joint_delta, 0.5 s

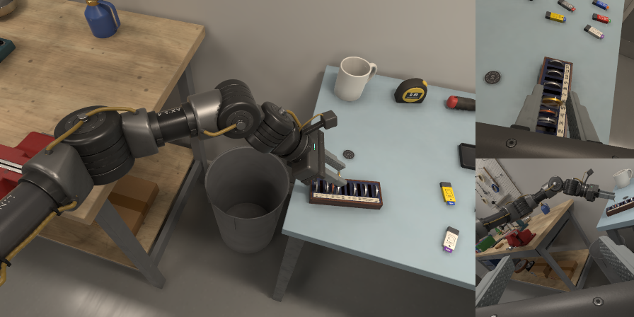R joints 34 44 -24 129 -47 12 -89, 440 -91 232, 14 99 -7, 93 -15 -34, 110. L joints 73 45 -70 62 -44 5 -112, 766 361 84, 64 -43 -64, -55 -84 1, 31. Torso joints 712. Camera 412 110 708, 24 51 -83, 89 -45 -2

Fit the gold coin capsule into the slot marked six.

R500500500500500501500500 L498460485438518511478497
